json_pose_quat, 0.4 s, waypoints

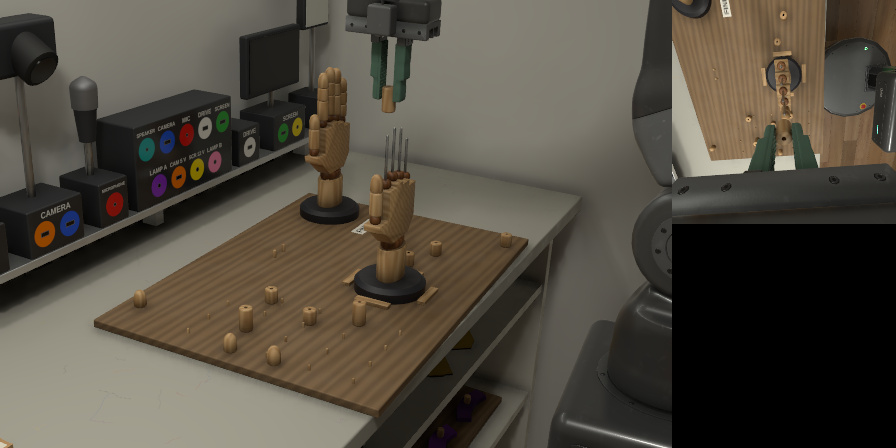R 463 -130 311, 1 0 -100, -100 5 -1, 17. Base. Camera 55 940 585, 38 -85 -38, -91 -42 3
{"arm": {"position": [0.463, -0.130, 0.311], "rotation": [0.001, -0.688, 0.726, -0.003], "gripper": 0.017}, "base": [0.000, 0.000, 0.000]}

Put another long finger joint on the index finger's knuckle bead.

{"arm": {"position": [0.463, -0.131, 0.269], "gripper": 0.000}}
